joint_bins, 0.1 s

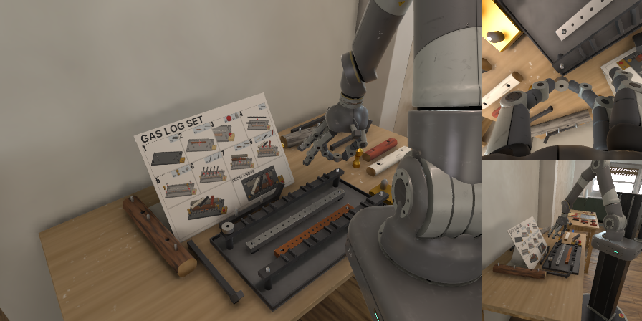R joints 97 23 3 122 -4 32 -100, 46 -486 109, 5 -14 -99, 99 -9 6, 22, tips 0 -24 175, 30 95 176, 0 21 178, -30 105 172. Torso joints 756. Base. Camera 347 351 644, -1 -84 -54, -100 5 -6

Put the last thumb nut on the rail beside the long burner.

128 125 128 134 131 123 111 12 128 128 128 128 128 128 128 128 128 128 128 128 128 128 128 128
